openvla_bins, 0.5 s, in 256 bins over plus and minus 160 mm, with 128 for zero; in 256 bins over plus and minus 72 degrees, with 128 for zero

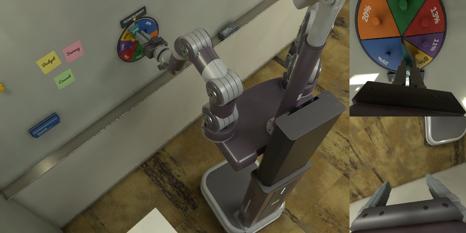R 627 -286 1747, 6 52 85, -87 45 -21, 94. L -145 -343 1424, -66 -62 42, -74 44 -51, 14. Base. Camera 2237, -6 -51 -86

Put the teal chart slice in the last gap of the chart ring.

128 128 128 128 128 128 255 120 123 134 128 129 128 36 128 128 128
